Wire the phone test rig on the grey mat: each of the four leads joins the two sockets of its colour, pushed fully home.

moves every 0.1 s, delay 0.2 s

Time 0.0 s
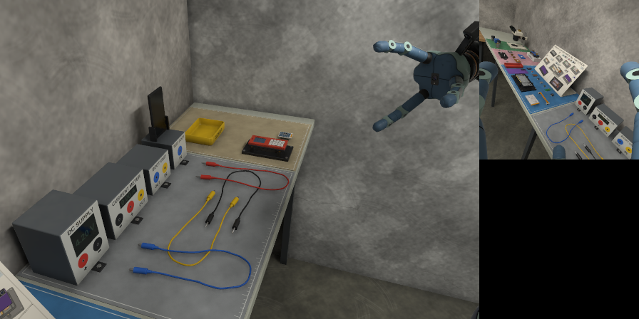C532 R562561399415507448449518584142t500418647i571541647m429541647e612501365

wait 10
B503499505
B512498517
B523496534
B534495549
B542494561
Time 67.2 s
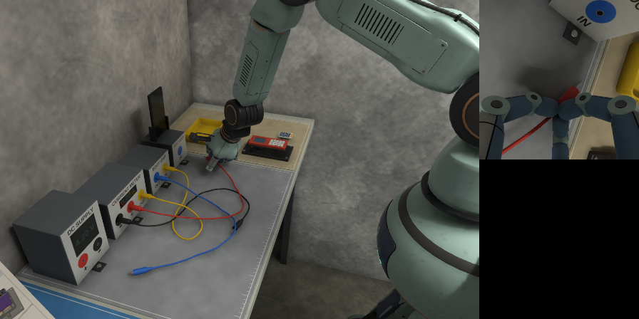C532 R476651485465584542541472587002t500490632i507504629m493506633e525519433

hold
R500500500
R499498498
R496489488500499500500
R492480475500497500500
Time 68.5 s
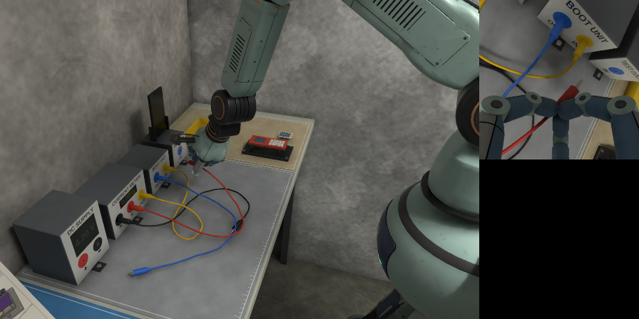C532 R466636451462585536526472592002t500490632i507504629m493506633e522503410

R485498451499493499500
R484499451499493499500
R483500450500492500500
R482502451500492500500
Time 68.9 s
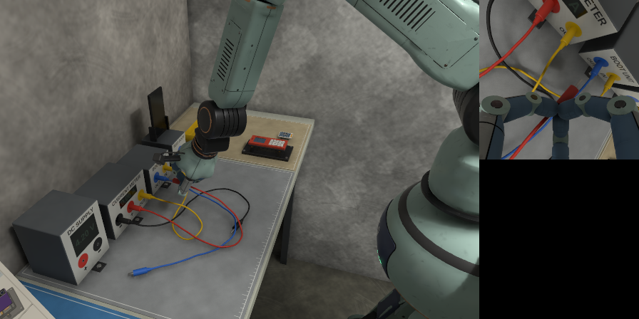C532 R461635432459585533517472594002t500490632i507504629m493506633e519501401

R481503451500493500500
R480504452500493501500
R479506453500493501500
R477507453500493502500
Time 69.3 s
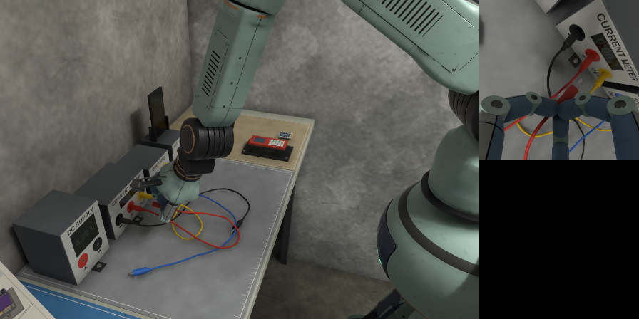C532 R453635410457585529507471596002t500490632i507504629m493506633e516502389

R475509455500494502500
R472511459500495503500
R471514467500496504500
R471516476499497504500
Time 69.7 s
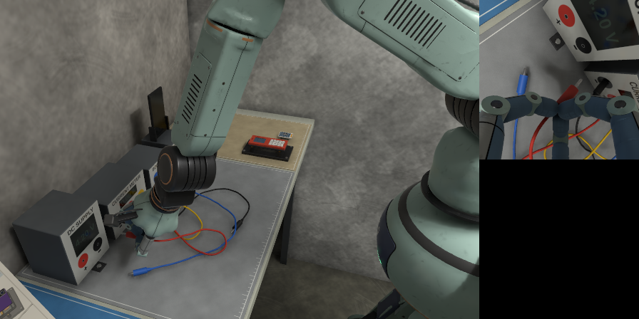C532 R443639390452584525498471596002t500490632i507504629m493506633e512508378

R475514488499499503500t500506497i498499499m507494494
R481511497499500503500t500507496i497499498m508493493
R490505501t500506497i498499499m507494494
R497501501t500505497m506494495
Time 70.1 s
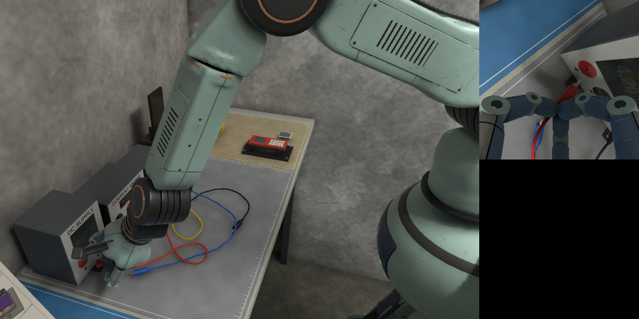C532 R430646379447582523496471596001t500491633i507504629m493506633e506519372

R499500500
hold
hold
R499500502501502501500
